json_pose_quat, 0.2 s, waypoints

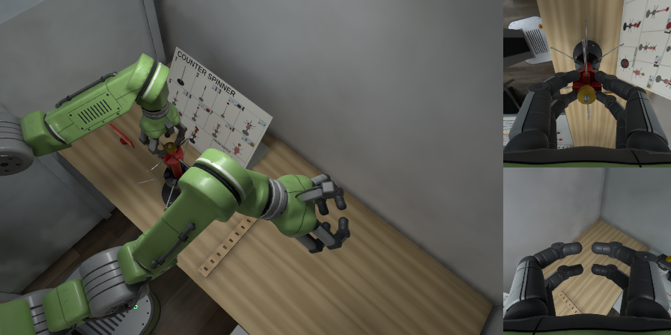R 549 -567 1400, 47 -67 -58, -82 -57 0, 11, tips 19 -14 130, 18 14 130, -18 14 131, -18 -14 131. L 580 -122 1158, -1 0 -100, 98 -21 -1, 21, tips 18 18 146, 18 -19 147, -18 -21 147, -18 21 147. Base. Camera 306 -495 1938, 40 17 -90, 54 -84 8
{"right": {"position": [0.549, -0.567, 1.400], "rotation": [0.214, 0.787, -0.410, 0.408], "gripper": 0.011, "thumb": [0.019, -0.014, 0.130], "index": [0.018, 0.014, 0.130], "middle": [-0.018, 0.014, 0.131], "ring": [-0.018, -0.014, 0.131]}, "left": {"position": [0.580, -0.122, 1.158], "rotation": [0.003, -0.778, -0.628, 0.003], "gripper": 0.021, "thumb": [0.018, 0.018, 0.146], "index": [0.018, -0.019, 0.147], "middle": [-0.018, -0.021, 0.147], "ring": [-0.018, 0.021, 0.147]}, "base": [0.000, 0.000, 0.000]}

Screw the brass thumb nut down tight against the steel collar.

{"right": {"rotation": [0.214, 0.786, -0.414, 0.406], "thumb": [0.019, -0.013, 0.130], "index": [0.018, 0.013, 0.130], "middle": [-0.018, 0.013, 0.130], "ring": [-0.018, -0.014, 0.130]}, "left": {"position": [0.592, -0.132, 1.158], "rotation": [-0.001, -0.978, -0.207, 0.001], "thumb": [0.018, 0.019, 0.146], "middle": [-0.018, -0.013, 0.144], "ring": [-0.018, 0.014, 0.145]}, "base": [-0.001, 0.000, 0.000]}
